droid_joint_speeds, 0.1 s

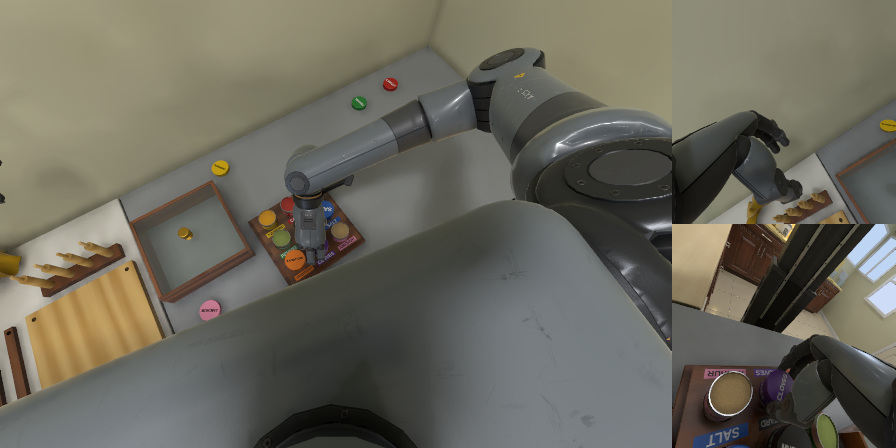R joints 52 43 -90 105 98 -62 -94, 314 -62 62, -1 1 -100, -91 41 2, 43, tips 17 16 123, 26 76 125, 6 75 124, -14 43 57. L joints 73 111 -82 113 -99 43 -141, 512 383 369, 1 -1 -100, -98 -19 -1, 53, tips 17 -12 124, 27 -81 125, 6 -81 125, -13 -41 66. Torso joints 881. Base. Head -23 69. Camera 99 -22 749, 33 -14 -93, -39 -92 0

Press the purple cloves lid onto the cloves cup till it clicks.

[0.02, 0.06, 0.01, 0.11, -0.01, -0.01, 0.05, 0.56, -0.001, -0.024, 0.000, 0.000, 0.010, -0.010, 0.000, 0.021, 0.001, 0.000, 0.000, 0.000, 0.00, 0.03, 0.00, 0.03, -0.01, 0.00, 0.01, 0.45, 0.000, 0.000, 0.000, 0.000, 0.000, 0.000, 0.000, 0.000, 0.000, 0.000, 0.000, 0.000, 0.001, 0.000, 0.000, 0.00, 0.00, 0.00]
